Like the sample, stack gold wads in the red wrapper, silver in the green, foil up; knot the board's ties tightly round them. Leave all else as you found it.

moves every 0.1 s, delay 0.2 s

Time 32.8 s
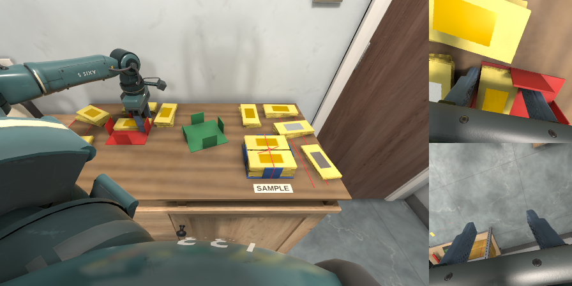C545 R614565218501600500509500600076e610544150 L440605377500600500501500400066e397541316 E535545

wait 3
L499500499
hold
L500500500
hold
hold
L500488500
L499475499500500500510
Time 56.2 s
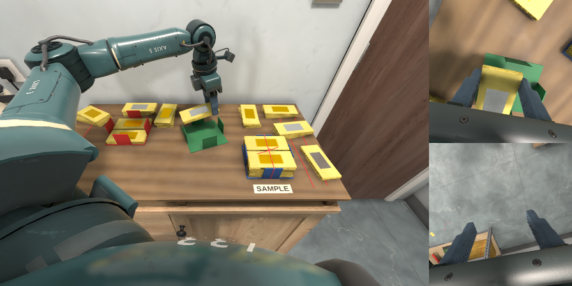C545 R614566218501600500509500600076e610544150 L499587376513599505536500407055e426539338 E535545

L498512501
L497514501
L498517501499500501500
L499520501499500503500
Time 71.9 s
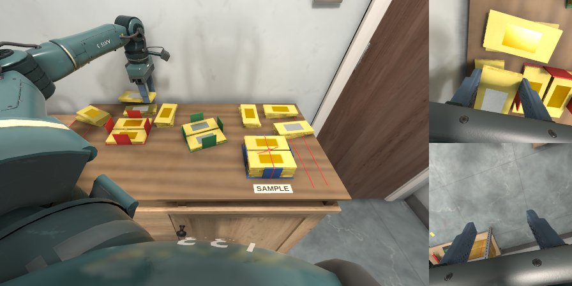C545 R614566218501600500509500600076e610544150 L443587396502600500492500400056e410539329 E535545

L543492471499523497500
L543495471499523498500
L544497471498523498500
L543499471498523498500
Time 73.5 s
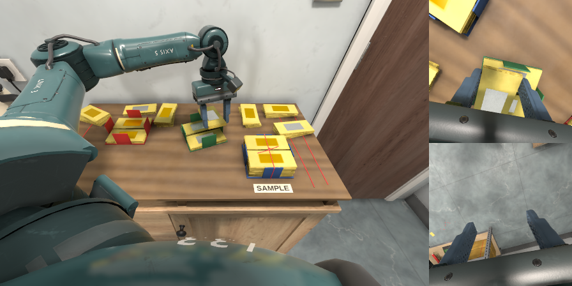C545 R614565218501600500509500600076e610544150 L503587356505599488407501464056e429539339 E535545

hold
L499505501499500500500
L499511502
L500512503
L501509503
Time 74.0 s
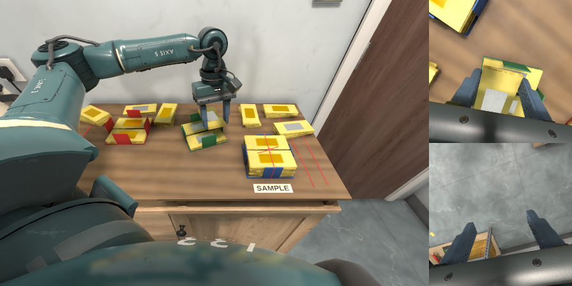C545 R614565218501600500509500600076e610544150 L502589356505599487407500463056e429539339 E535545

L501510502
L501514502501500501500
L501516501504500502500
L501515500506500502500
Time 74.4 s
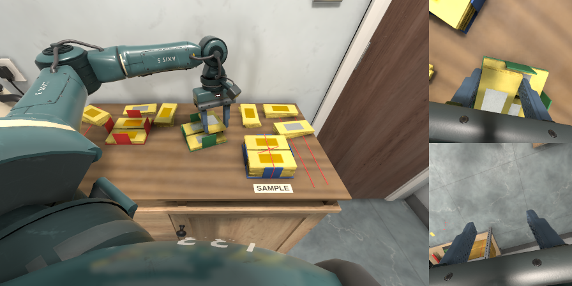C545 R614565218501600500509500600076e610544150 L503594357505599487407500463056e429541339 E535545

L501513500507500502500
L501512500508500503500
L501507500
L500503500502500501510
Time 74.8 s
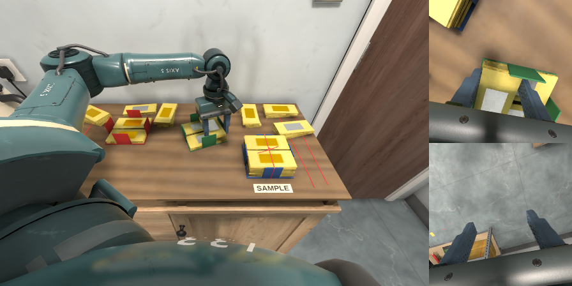C545 R614565217501600500509500600076e610544150 L503600357502600496407500463056e430542339 E535545

hold
hold
hold
hold
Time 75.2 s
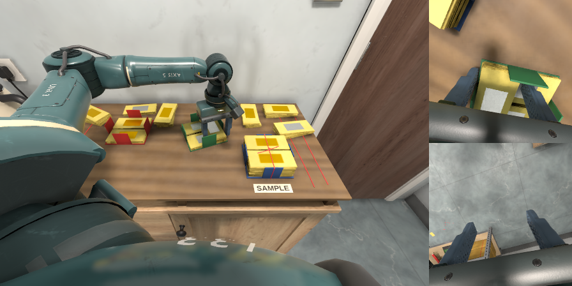C545 R614565218501600500509500600076e610544150 L503601357500600500407500463066e430543339 E535545

hold
L500486500
L502472501500500500510
L512467508500504500500
L524470517500509500500
L535480525500513500500e539490510
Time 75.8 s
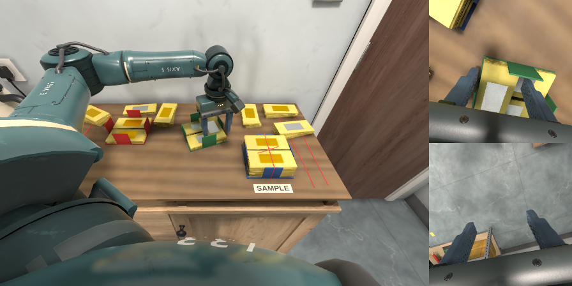C545 R614565218501600500509500600076e610544150 L504595357500600500407500463066e431541339 E535545

L542492530500515500500e547493509
L544501532500517500500e554498507
L543506531501517500500e554500503
L536508526501514500500
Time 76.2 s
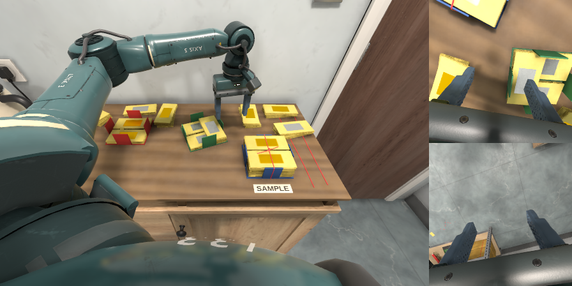C545 R614566218501600500509500600076e610544150 L515587365500600499403500477076e446537343 E535545

L528507521501510500500
L515505512501505500500
L505503504
hold
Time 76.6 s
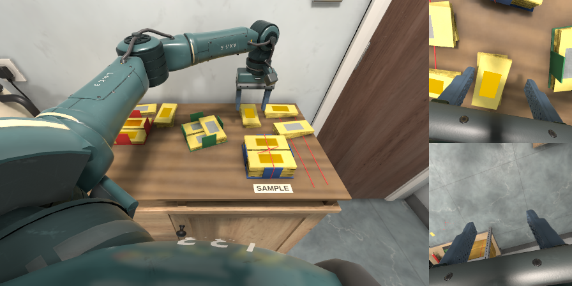C545 R614565217501600500509500600076e610544150 L532589377500600499400500500076e467537343 E535545

hold
hold
hold
L500508499500500500496
L500516497
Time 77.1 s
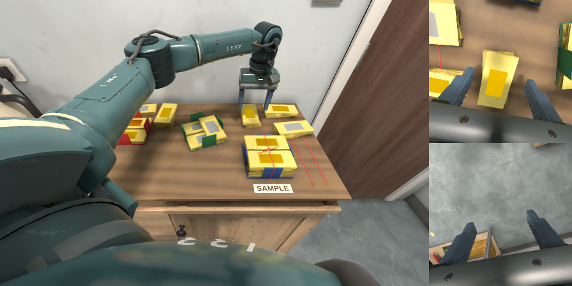C545 R614565218501600500509500600076e610544150 L535590379500600500400500502076e469538343 E535545

L500522496
L500523496
L500520497
L500515499
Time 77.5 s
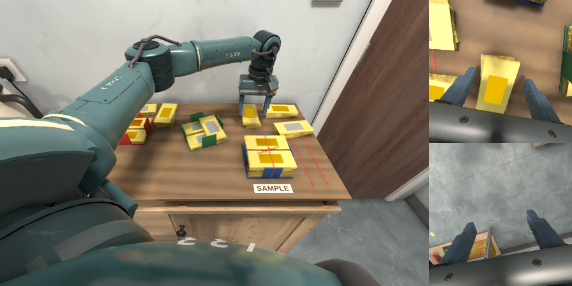C545 R614565218501600500509500600076e610544150 L535596378500600500400500502072e468540343 E535545

L500509500
L501504500
hold
L500500500
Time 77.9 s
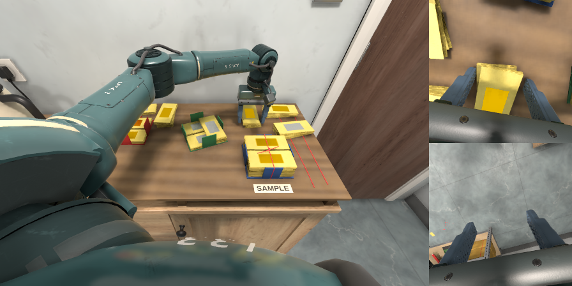C545 R614565218501600500509500600076e610544150 L534602378500600500400500502072e468544343 E535545

L499500500500500500497
hold
L500500500500500500497
hold
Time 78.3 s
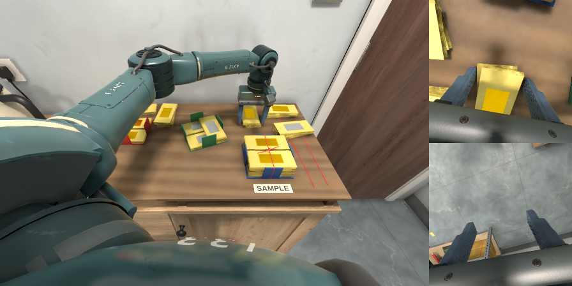C545 R614565218501600500509500600076e610544150 L535603378500600500400500502069e468544343 E535545

L500500500500500500497
hold
L500500500500500500497
hold
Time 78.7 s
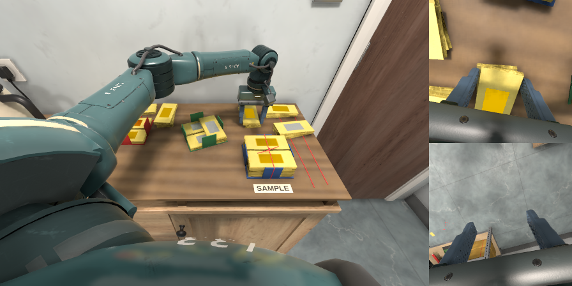C545 R614565218501600500509500600076e610544150 L535603378500600500400500502063e468544343 E535545

L500500500500500500497
hold
L500500500500500500497
hold
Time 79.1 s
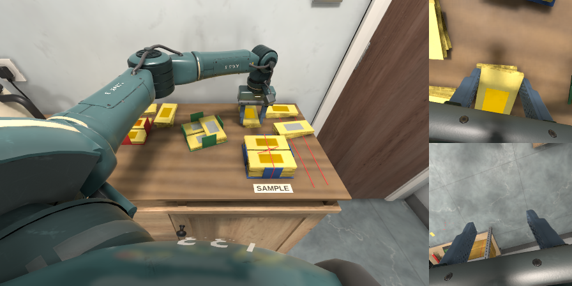C545 R614565218501600500509500600076e610544150 L535603378500600500400500502058e468544343 E535545

L500498500500500500497
L500487500500500500497
L499474500500500500497
L492465499500500500497
L482463497499500500497
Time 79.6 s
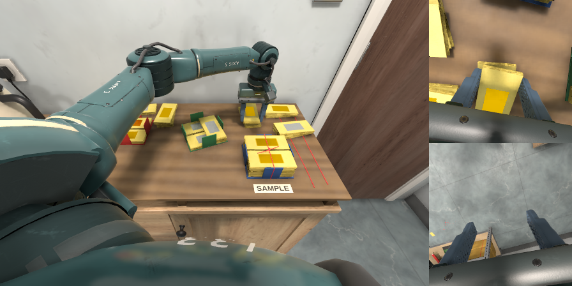C545 R614565217501600500509500600076e610544150 L534599378500600500400500502055e468543343 E535545

L466473494498500500500
L454487491498500500497
L449493491498499500500
L448493491498499500500
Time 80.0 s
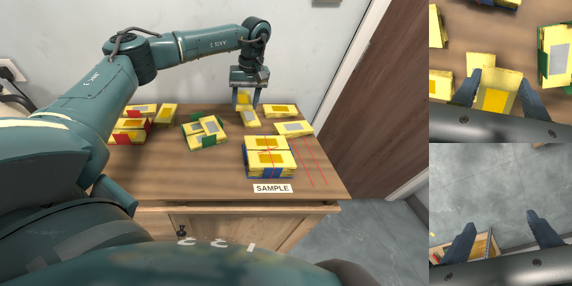C545 R614566218500600500509500600076e610544150 L523586376500600499400500502055e459537344 E535545

L448494490498500500500
L448495490498500500500
L447496490497500501500
L448497490497500501500
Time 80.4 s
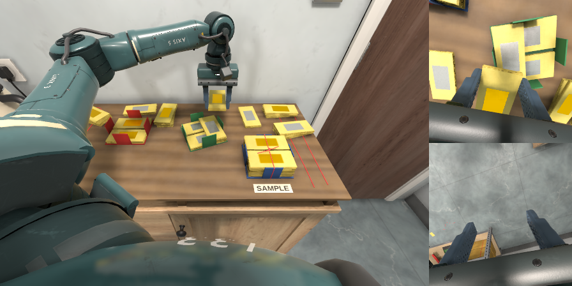C545 R614565218500600500509500600076e610544150 L504584372500600497400501502055e436537341 E535545

L448499491498500500500
L448500491498500500500
L448501490498499500500
L448501490498499501500
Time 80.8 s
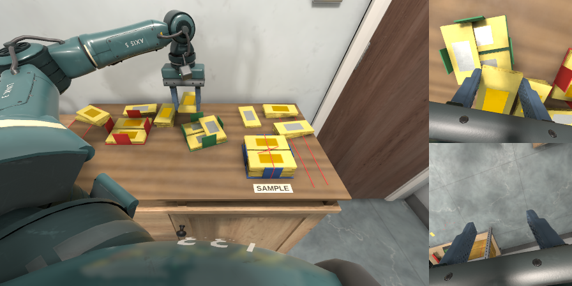C545 R614565218500600500509500600076e610544150 L478582368500600494400500502055e417538333 E535545

L448502491498500501500
L449504491498500500500
L448505491498500500500
L448506490498500500500
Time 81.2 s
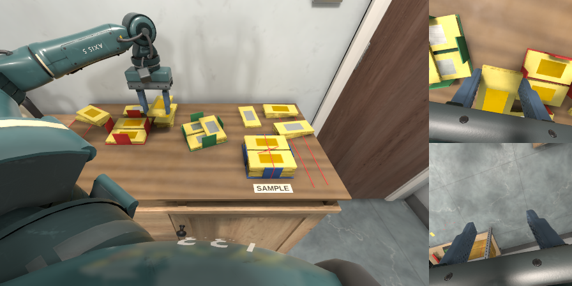C545 R614565217500600500509500600076e610544150 L455583364500600491400500501055e401539320 E535545

L449507490498500501500
Re499500500 L449507491498500501500e483504471
L458506493498499500500
L468504494
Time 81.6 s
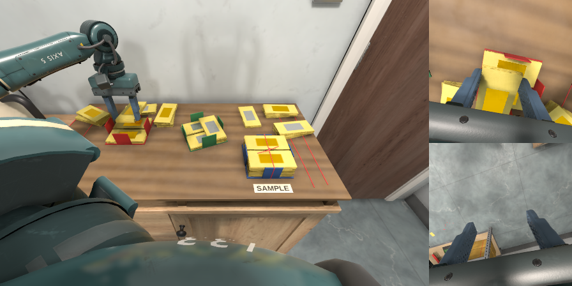C545 R614565218500600500509500600076e610544150 L435586360500599489400500501055e390540306 E535545

L482502497499500501500
hold
hold
L501500500
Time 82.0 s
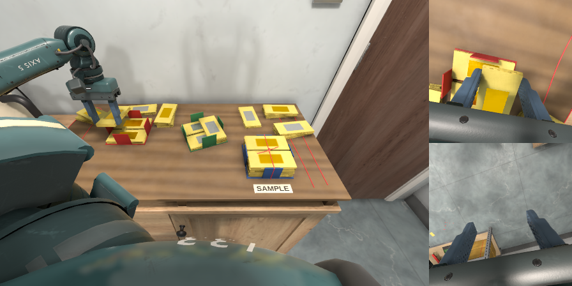C545 R615566218501600500509500600076e610545150 L420588358500599487400500500055e386542298 E535545

L500501499
L501506500
L502511500501499499500
L500512501
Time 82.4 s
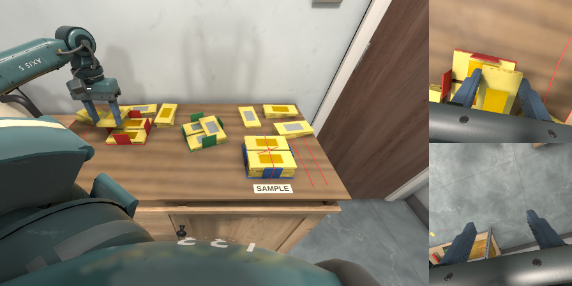C545 R614566217501600500509500600076e610545150 L421588357500599487400500500055e386542299 E535545

L498510502
L498511502
L499513501501500500500
L499515501504500500500
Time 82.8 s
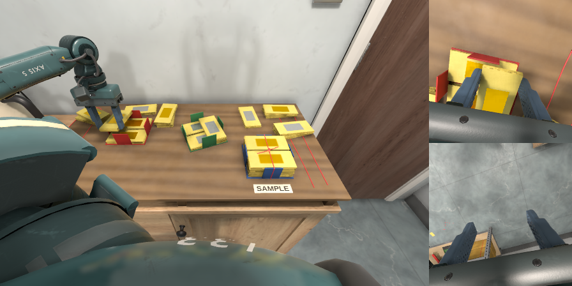C545 R614566218501600500509500600076e610545150 L421593358501599487400501499055e386541298 E535545

L499515500506500500500
L499514500508500500500
L500512500509500500500
L500507500506500500500
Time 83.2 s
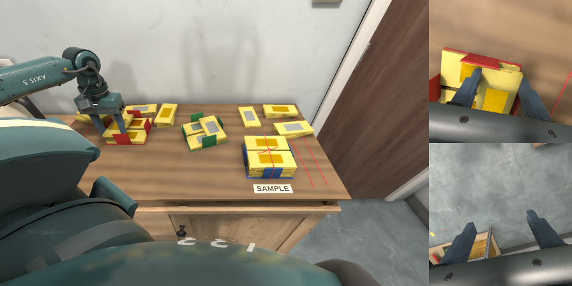C545 R614566218501600500509500600076e610545150 L420599358501600494400501499055e385541296 E535545

L499503500502500500511
hold
hold
L500500499
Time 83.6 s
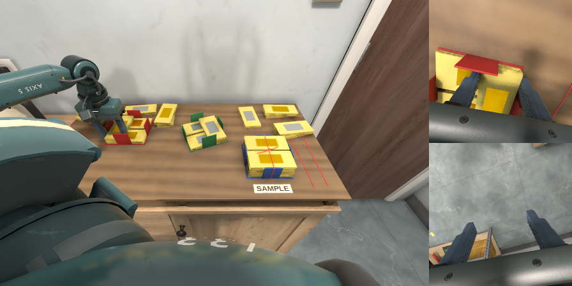C545 R614566218501600500509500600076e610545150 L420602358501600501400501499062e384541292 E535545

hold
hold
hold
L500487500e500504499
L503473501500500500510
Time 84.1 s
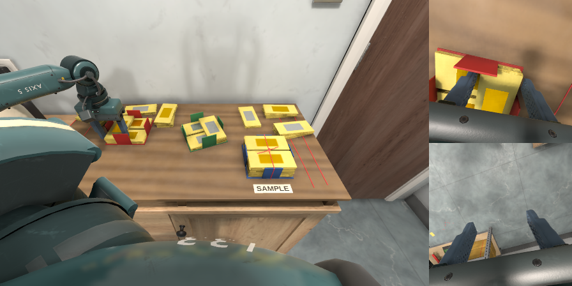C545 R614566218501600500509500600076e610545150 L420602358501600501400501499066e384541292 E535545

L513467503
L525469505
L538479507500499501500
L548489508500498500500
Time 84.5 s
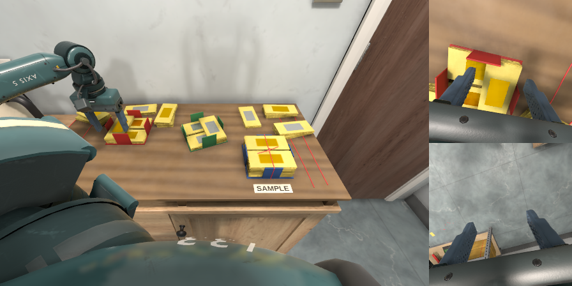C545 R615566218501600500509500600076e610545150 L422593359501600501400501500076e384542293 E535545

L552494509500498500500
L552494509
L553495509500499500500
L553496509
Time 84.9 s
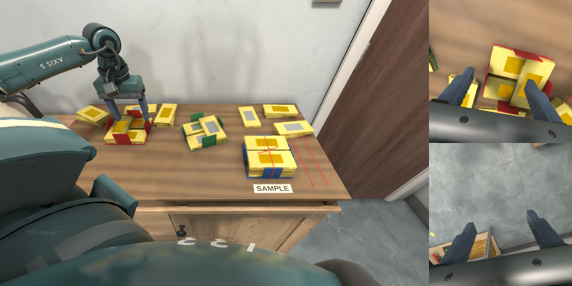C545 R614566217501600500509500600076e610545150 L438587361500600501400500498076e391541307 E535545

L553497509500498500500
L552498509
L552500509e537495529
L552501509500499499500e539494527
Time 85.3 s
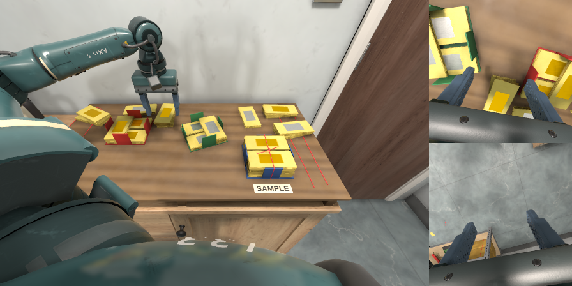C545 R614566218501600500509500600076e610545150 L465584366500600500400500495076e404540323 E535545

L552501510500498500500e542496525
L553502509e544496522
L553504509501499500500e546497519
L552504509501498499500
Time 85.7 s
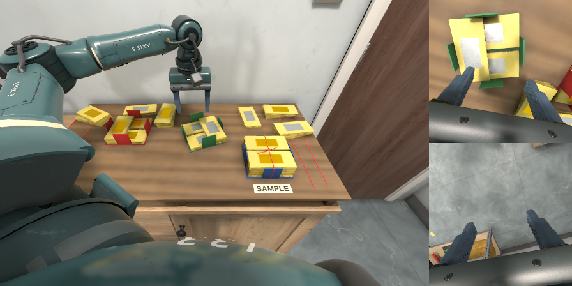C545 R614566218501600500509500600076e610545150 L488585370500600500400500493076e421538335 E535545

L551506509
L552507509500499500500
L551508509500499500500
L550507509
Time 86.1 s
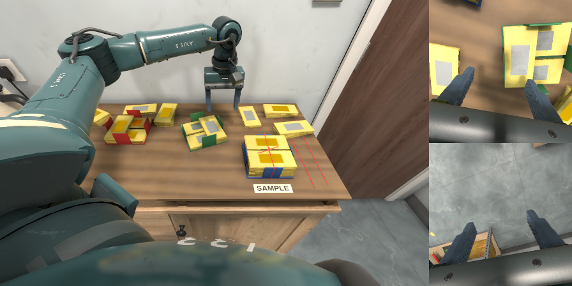C545 R614565217501600500509500600076e610545150 L511586373500600500400500491076e443537343 E535545

L542506508501499500500
L532505506
L517503503
hold
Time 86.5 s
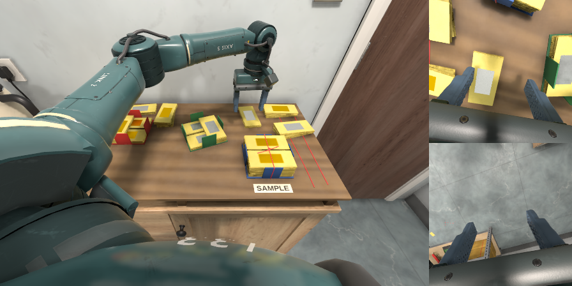C545 R614565218501600500509500600076e610545150 L532589377499600499401499489076e465538343 E535545

hold
hold
hold
L500510501500500499497
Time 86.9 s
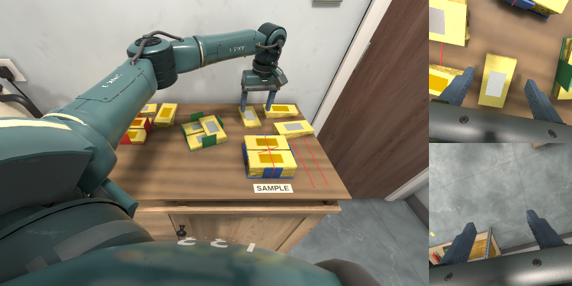C545 R615565218501600500509500600076e610545150 L536590378499600500401499489076e470538343 E535545

L500520501500499499500
L499527500500499500496
L500528500
L500524500
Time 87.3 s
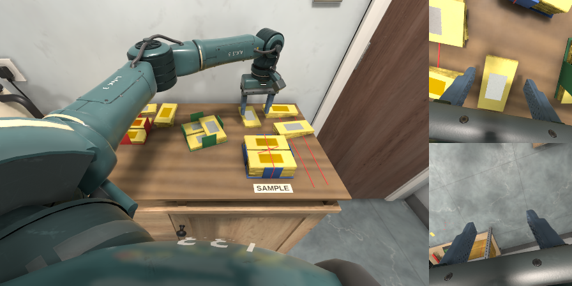C545 R614565218501600500509500600076e610545150 L536594378500600500401500489073e470540343 E535545

L500518500
L500510500
L500504500
hold
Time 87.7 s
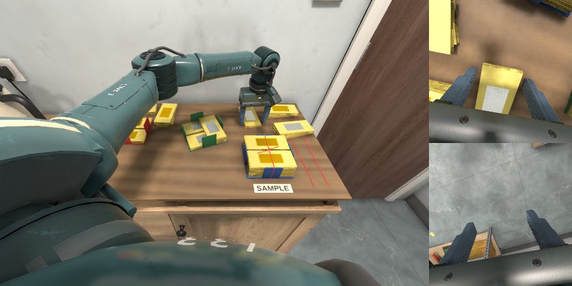C545 R614565217501600500509500600076e610545150 L536604378500600500401500488071e470545343 E535545

L500500500500500500497
hold
L500500500500500500497
hold
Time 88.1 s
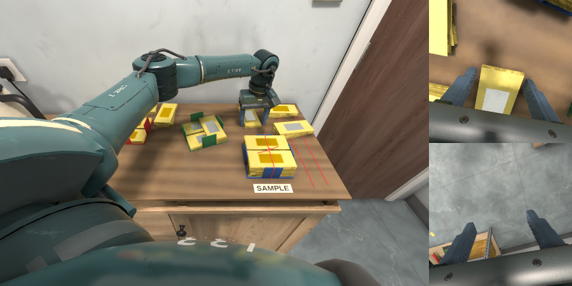C545 R614565218501600500509500600076e610545150 L536606378500600500401500488071e470545343 E535545

L500500500500500500497
hold
L500500500500500500497
hold
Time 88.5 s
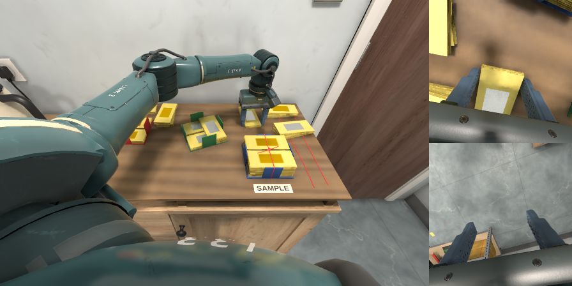C545 R614565218501600500509500600076e610545150 L536606378500600500401500488063e470545343 E535545

L500500500500500500497
hold
L500500500500500500497
hold
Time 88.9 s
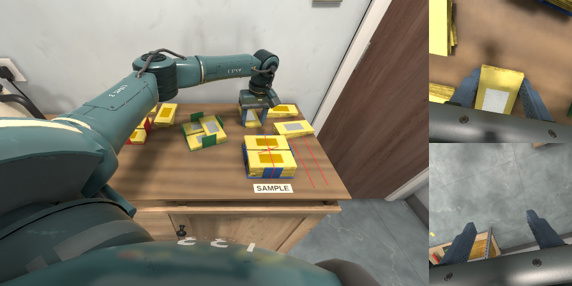C545 R614565218501600500509500600076e610545150 L536606378500600500401500488058e470545343 E535545

L500498500500500500497
L500487500500500500497
L500473500500500499497
L498461499500499499497
L492455496499499500497
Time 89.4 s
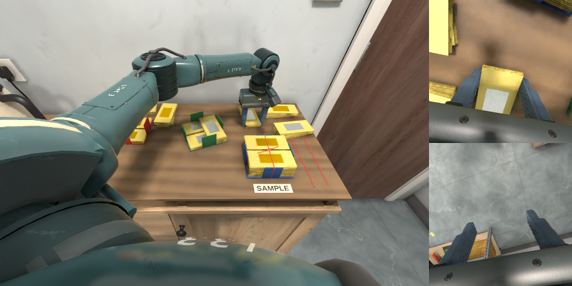C545 R614565217501600500509500600076e610545150 L536605378500600500401500488056e470544343 E535545

L477466487498497500500
L463480479496494500497
L455491475496492500500
L454494474496492499500
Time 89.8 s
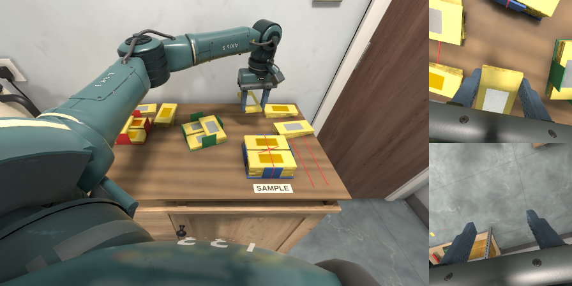C545 R614565218500600500509500600076e610545150 L534588376501600499401501487055e463537344 E535545

L453498474496493499500
L453501473495493499500e448501488
L454505474495493499500e449500484
L456508475496493499500e451503481
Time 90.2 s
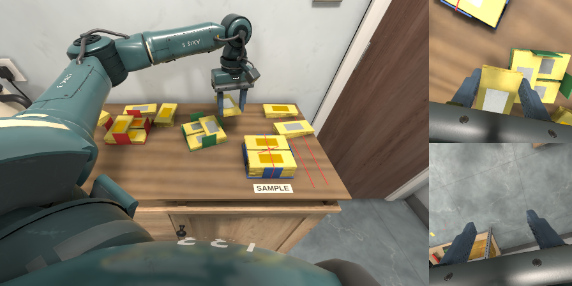C545 R614565218500600500509500600076e610545150 L514584366502600495403501476055e440538342 E535545

L463508478496494499500
L472507484497495499500
L485504491
hold
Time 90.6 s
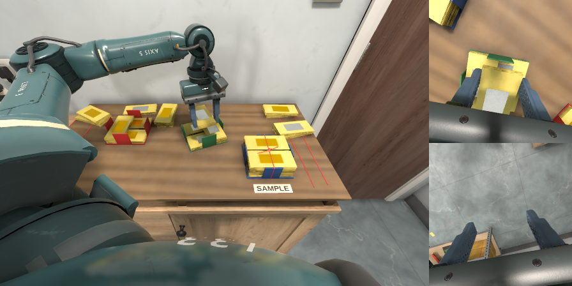C545 R615566218501600500509500600076e610545150 L493586354505599489406501466055e420539335 E535545

hold
hold
L499507500499500501500
L498513500
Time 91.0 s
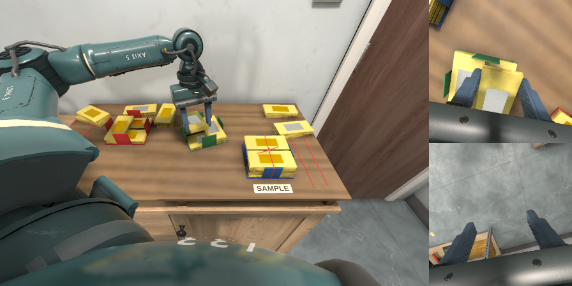C545 R614566217500600500509500600076e610545150 L489587352506599488407501463055e416539332 E535545

L498513501500500501500
L498510502
L498513501
L498518501502500501500
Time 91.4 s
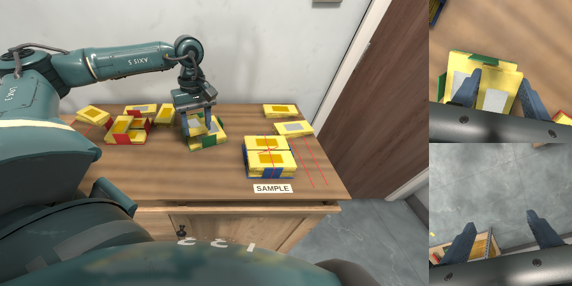C545 R614566217501600500509500600076e610545150 L489591352505599487407500463055e416540332 E535545

L499518500504500502500
L500514499506500502500
L500508500
L499504500501500501511
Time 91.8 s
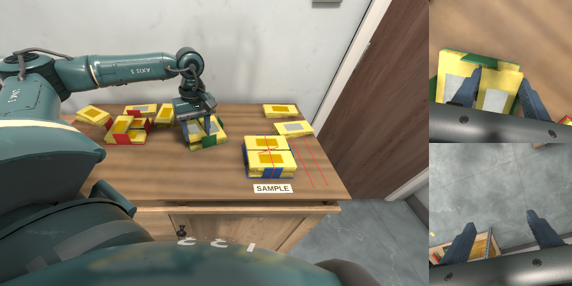C545 R614566217501600500509500600076e610545150 L488598352503599490407499463055e416542332 E535545

hold
hold
L500501500500500500500
hold
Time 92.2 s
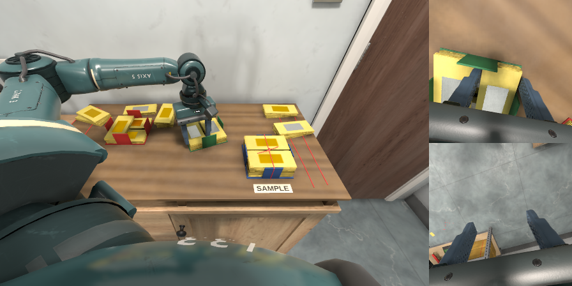C545 R614566218501600500509500600076e610545150 L488600352502600494407500463064e416542332 E535545

hold
L501487500
L498474501499499500510
L484470506500497500500
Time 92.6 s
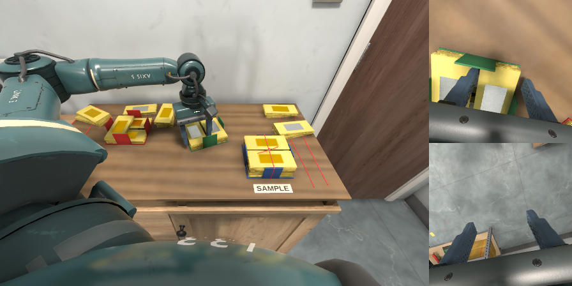C545 R614566218501600500509500600076e610545150 L488600352502600494407500463066e415542332 E535545

L468475512501493501500
L456482516501491501500
L451489517500490500500
L448492518500489500500
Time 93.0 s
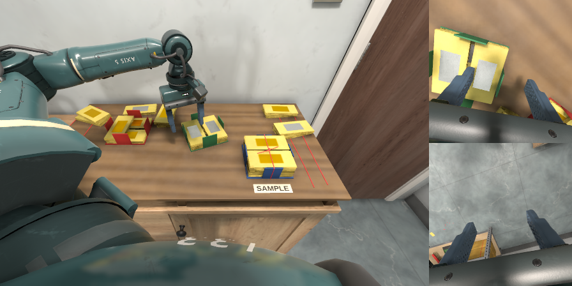C545 R614566218501600500509500600076e610545150 L479588355502600495410500457076e411540329 E535545

L448494518501489501500
L449496518501490501500
L448498518501490501500
L448500518501489501500
